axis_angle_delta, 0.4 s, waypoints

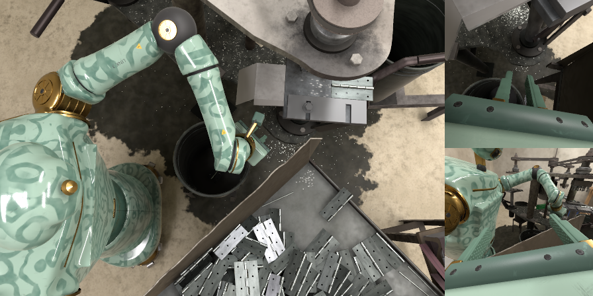R 349 -275 1037, -10 99 -6, 95 11 29, 110. L 602 185 853, 40 43 -80, 66 -75 -7, 25. Camera 505 -49 1743, -1 22 -98, 100 -3 -1

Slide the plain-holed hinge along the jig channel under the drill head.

right position: 0.0 0.0 0.0
left position: 7.2 1.1 6.9; rotation: 0.85 -0.53 -0.02 10.4; gripper: 1.9
